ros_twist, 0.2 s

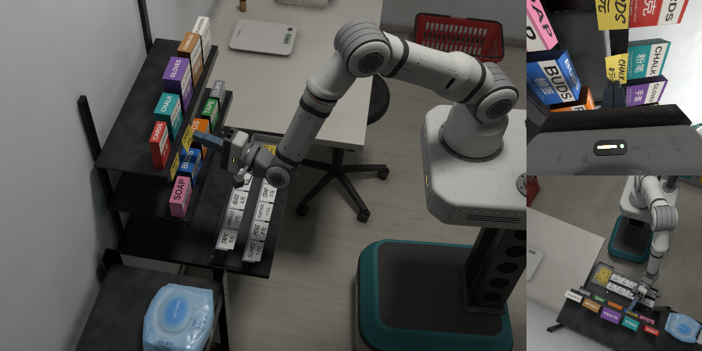R 747 117 300, 95 -29 14, -13 4 99, 0. Camera 487 1201 1446, 6 -65 -76, -100 -9 0

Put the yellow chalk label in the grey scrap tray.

twist: {linear: {x: -0.018, y: 0.010, z: -0.002}, angular: {x: 0.00, y: 0.00, z: 0.00}}
gripper: {position: 0.000}
